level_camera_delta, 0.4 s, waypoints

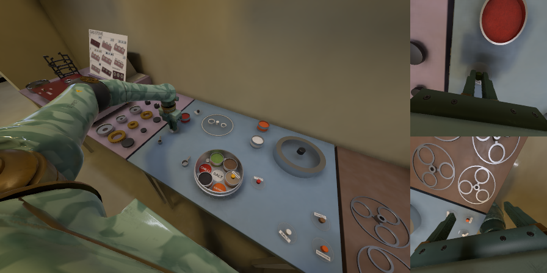R 487 376 -38, 0 100 -1, 9 -1 -100, 110. L -177 529 558, -1 100 -1, 87 1 -50, 15. Base. Camera 553, 0 73 68, 100 0 0

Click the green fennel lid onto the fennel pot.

R500500500 L525449478500500500486 B500500500
